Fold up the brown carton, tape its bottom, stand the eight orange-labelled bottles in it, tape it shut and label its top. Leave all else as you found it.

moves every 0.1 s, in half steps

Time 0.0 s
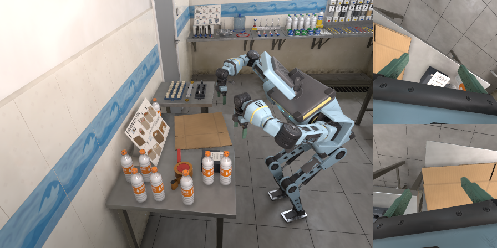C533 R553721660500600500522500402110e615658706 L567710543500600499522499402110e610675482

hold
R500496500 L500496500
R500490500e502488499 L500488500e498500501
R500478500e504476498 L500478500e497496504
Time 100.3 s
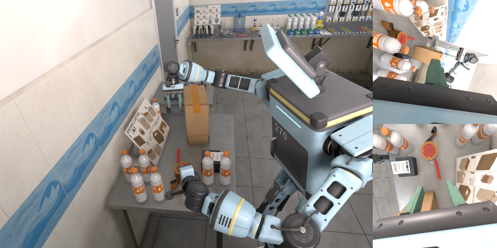C533 R474664546501597475400500497050e542642580 L484668435471526592492403525000e571661352

B492471499
B491469499
B491467500
R500500500 B491465500
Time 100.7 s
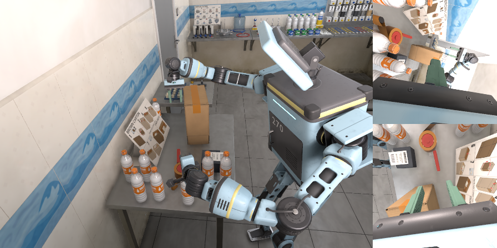C533 R475664561501597475400500497050e542642594 L485668450471526592493403525000e571661366

B490464500
B489463499
B489462499
B490462499
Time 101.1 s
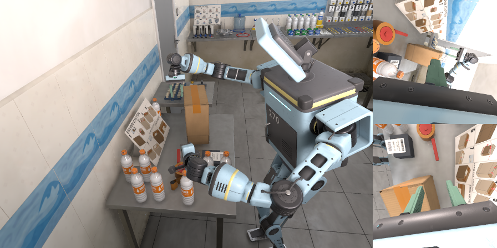C533 R476664578501597475400500497050e543642611 L486668467472526592493403525000e572661382

B490461500
B489460500
B488460499
B488460499
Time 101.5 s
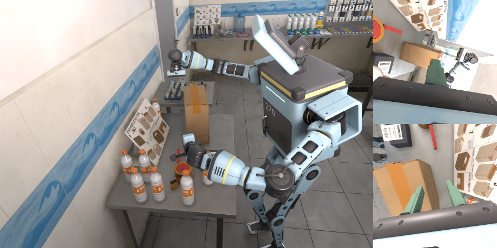C533 R477664596501597475400500497050e544642628 L486668485472526592493403525000e572661400

B489460499
B489460499
B489460499
B489461500
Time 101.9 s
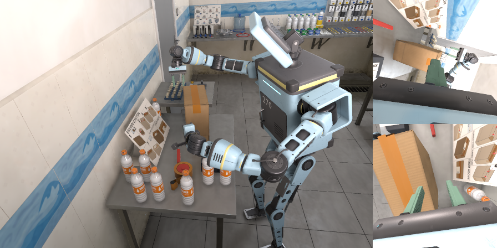C533 R478664615501597475400500498050e545642647 L487668504472526592493403525000e573661418

B490462500
B490462499
B490463499
B490465499
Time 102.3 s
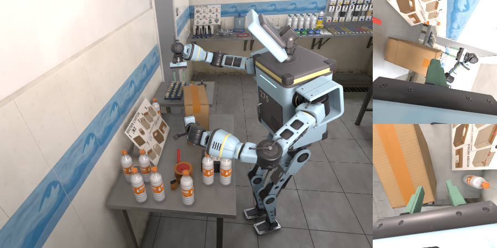C533 R479664632501597475400500498050e546642664 L487668521472526593493403525000e573661435

B491467500
B491468500
B491469500
B492471499
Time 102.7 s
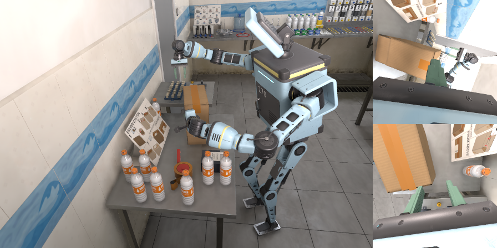C533 R480664646501597475400500498050e547642678 L488668535472526593493403525000e574661450

B493473499
B493475499
B493477500
B494480500
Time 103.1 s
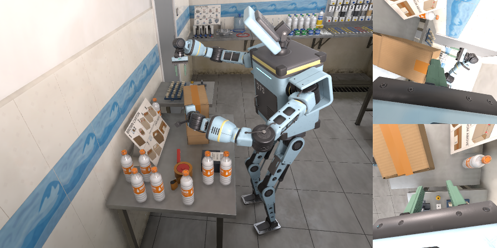C533 R480664657501597475400500498050e548642690 L489668546472526593493403525000e574661462

B495482500
B496485500
B497487500
B497489500
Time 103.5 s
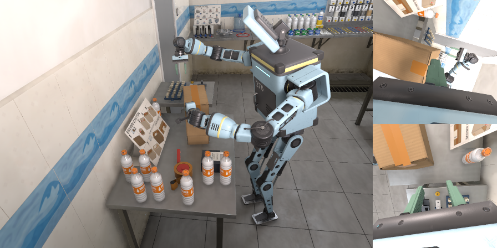C533 R481664664501597475400500498050e548642697 L489668553472526593493403525000e575661469

B498492500
B498495500
hold
hold
